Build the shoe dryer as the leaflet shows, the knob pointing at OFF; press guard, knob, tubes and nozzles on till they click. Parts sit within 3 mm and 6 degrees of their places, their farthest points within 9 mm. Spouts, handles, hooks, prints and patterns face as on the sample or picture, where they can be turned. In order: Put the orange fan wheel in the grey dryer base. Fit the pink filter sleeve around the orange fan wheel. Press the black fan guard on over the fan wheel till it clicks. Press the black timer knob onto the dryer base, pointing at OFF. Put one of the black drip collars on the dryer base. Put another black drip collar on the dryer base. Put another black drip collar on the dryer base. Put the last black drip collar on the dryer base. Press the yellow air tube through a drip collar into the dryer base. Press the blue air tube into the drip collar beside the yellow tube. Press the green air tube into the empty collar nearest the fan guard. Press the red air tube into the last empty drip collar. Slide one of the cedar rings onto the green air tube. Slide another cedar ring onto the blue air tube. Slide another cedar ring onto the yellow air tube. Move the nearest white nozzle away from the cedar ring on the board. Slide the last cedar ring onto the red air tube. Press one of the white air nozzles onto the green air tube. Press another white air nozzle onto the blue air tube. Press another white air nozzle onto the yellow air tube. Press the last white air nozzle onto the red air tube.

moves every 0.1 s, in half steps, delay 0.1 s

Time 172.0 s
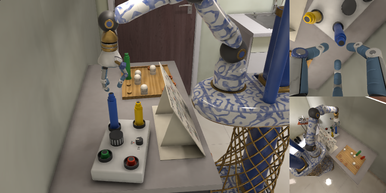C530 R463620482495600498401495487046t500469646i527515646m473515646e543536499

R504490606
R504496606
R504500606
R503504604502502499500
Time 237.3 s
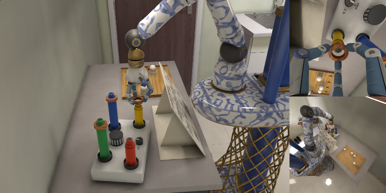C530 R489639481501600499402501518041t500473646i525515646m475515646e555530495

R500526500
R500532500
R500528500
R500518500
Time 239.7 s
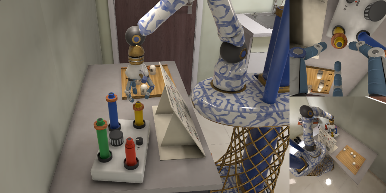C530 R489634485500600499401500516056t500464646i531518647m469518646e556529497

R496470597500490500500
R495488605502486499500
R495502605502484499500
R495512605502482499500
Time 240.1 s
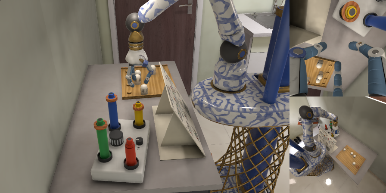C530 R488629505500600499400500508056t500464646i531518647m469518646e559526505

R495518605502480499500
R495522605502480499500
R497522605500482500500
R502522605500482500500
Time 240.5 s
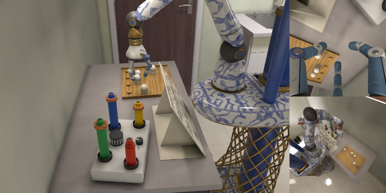C530 R487633528500600499400500494056t500464646i531518647m469518646e555527512

R503522604501482502500
R505522602503480501500e472514533
R507522603502480499500e473516535
R510522604502482499500e474520543
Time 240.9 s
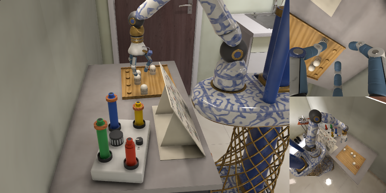C530 R487638550500600499402500480056t500464646i531518647m469518646e549529520

R512522603501482502500e478520548
R516522604501480502500
R518522603502480499500
R520522602502482499500
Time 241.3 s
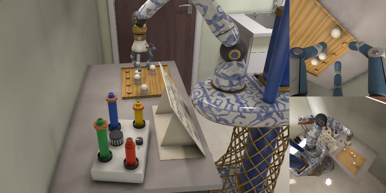C530 R490643572500600499406499466056t500464646i531518647m469518646e544534530

R522522601501482502500
R524522602501482502500
R525522600502482499500
R528522601502482499500
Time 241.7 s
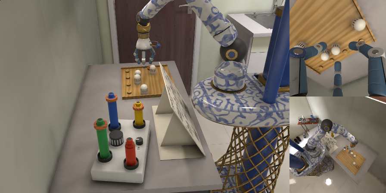C530 R494648594499600499411499454056t500464646i531518647m469518646e541539543

R527522599503482501500
R529524598501486502500
R529528598500490500500
R528532596502492499500
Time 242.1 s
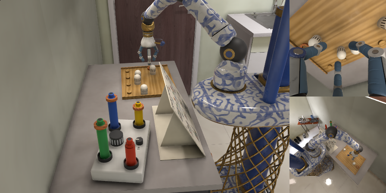C530 R500653615499600498417499444056t500464646i531518647m469518646e541547557

R525534587503496501500
R520534572
R512532545
R505526524
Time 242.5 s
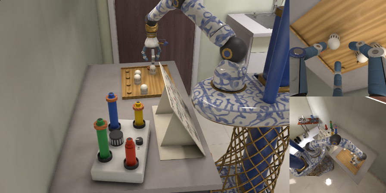C530 R505660633499600499419499441056t500464646i531518647m469518646e542558570

R501514508
hold
hold
hold
R499514498i499500500
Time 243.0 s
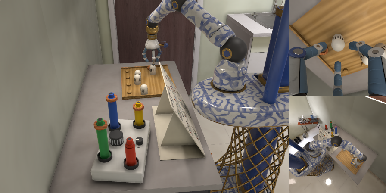C530 R505663635499600499419499441056t500464646i531518647m469518646e542561573

R501532497t500504500i494497499m505497499e487516501
R499548498t500502500i498499500m502499500
R497552499i497498499m503498499
R500544500t500506499i492496498m508495498
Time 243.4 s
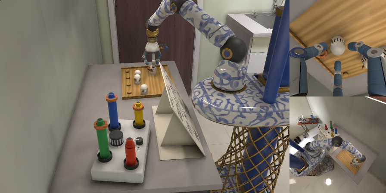C530 R505669634499600499419499441050t500467646i528516646m471517646e540565573

R502528499t500502500i498499500m502499500
R500512500t500505499i494496499m506496499
R500504500t500497501i504502502m496502502
Ri504502501
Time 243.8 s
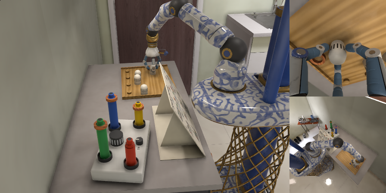C530 R505675634499600499419499442042t500470646i524514646m475514645e539568575

hold
Rt500503500i497499500m502499500
Rt500505500m505497500
Rt500505500
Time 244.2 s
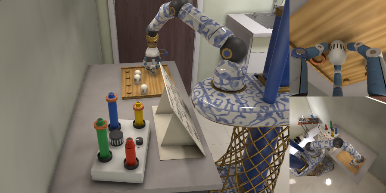C530 R505676634499600500419499442048t500468647i527516647m472516647e539568575

Rt500505500i496497500m505497500
Rt500505500i496497500m505497500
Rt500503500i496497500m502499500
Rt500504498i496497498m505497497
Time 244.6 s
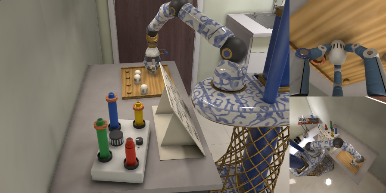C530 R505676634499600500419499442036t500474647i523513647m478513647e539568575

Rt500510496i488493495m513493494
Rt500515493i482490490m519489490
Rt500516493i481489490m519489490
R500498500
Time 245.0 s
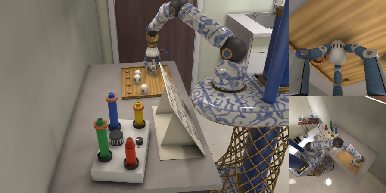C530 R505676634499600499419499442034t500475646i521513646m479513646e539568575

R501486497
R504474494
R514466477m518488491
R524468458
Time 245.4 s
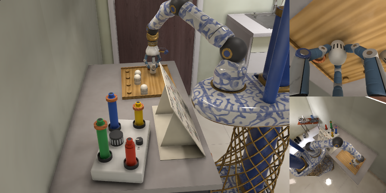C530 R506672633499600500419499442033t500475646i521513646m479513646e539566574

R529486449
R527508455499500498500
R517522472
R507524486
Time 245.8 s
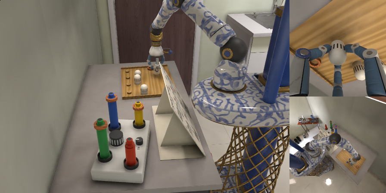C530 R511671624499600500419499442033t500475646i521513646m479512646e541556568

R503516497
hold
R500500500
hold
R500500500
R500508500
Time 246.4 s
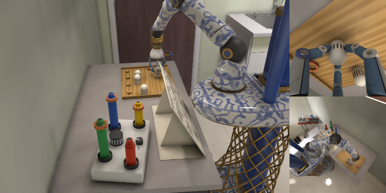C530 R512674623500600500419499442033t500475646i521513646m479512646e541557569

R500514500
hold
hold
R500500500
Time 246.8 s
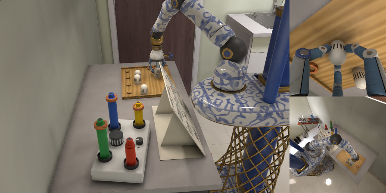C530 R512676623500600499419499442033t500475646i521513646m479512646e541559569

hold
Rt500511496i486492494m514491494
Rt500504499i495497498m505497498
Rt500499500i501500500m499500500
Rt500499500i501501500m499501500
Rt500498500i502501500m499501500
Rt500498500i502501500m498501500
Rt500494500i505503500m495503500
Rt500492500i508504500m492504500
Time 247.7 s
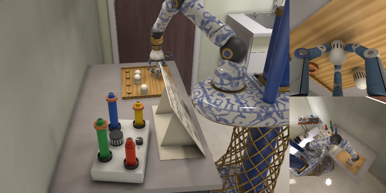C530 R512676623500600500419499442039t500472647i524514646m477514647e541559569

Rm493504500
Rt500496500
hold
hold
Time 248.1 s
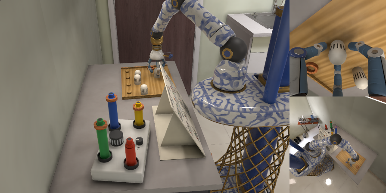C530 R512676623500600500419499442056t500464647i531518647m469518647e541559569

R500498500
R500486500
R500472500
R501454502
R498444505
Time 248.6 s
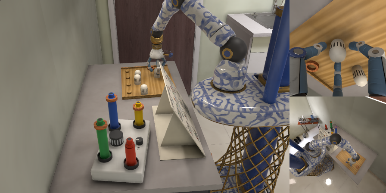C530 R512673623499600500419499442056t500464647i531518647m469518647e541557569

R493448525
R485462547498498501500
R477480572
R473494587500496500500
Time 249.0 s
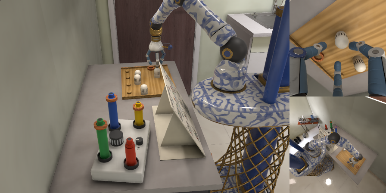C530 R510662628499600499419499441057t500464647i531518647m469518647e543555569

R471510589
R474528584501496502500
R480548562501496502500
R488558539
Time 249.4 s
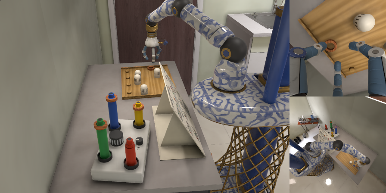C530 R504664646499600498421499439057t500464647i531518647m469518647e542573580

R494550517
R499536507
hold
R500506500
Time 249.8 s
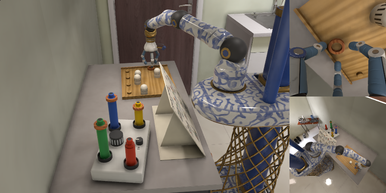C530 R503674651499600499421498438057t500464647i531518647m469518647e542586585

hold
hold
R498506501502504499500
R497516499502510499500
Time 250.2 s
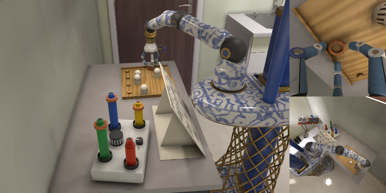C530 R503675651499600499421498438057t500464647i531518647m469518647e542587585

R497522499500510500500
R500522500500508500500
R501520502
R500516500
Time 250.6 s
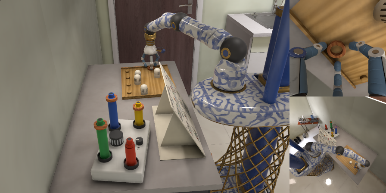C530 R503679651499600499418499443057t500464647i531518647m469518647e542589585

hold
hold
hold
Rt500505500i496498500m504497500
hold
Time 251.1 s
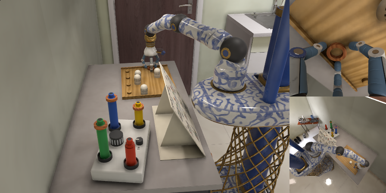C530 R503681651499600500417499444057t500464647i531518647m469518647e542591585

Rt500505500i496498500m504497500
Rt500505500i496498500m505498500
Rt500505500i496498500m505498500
Rt500505500i496498500m505498500
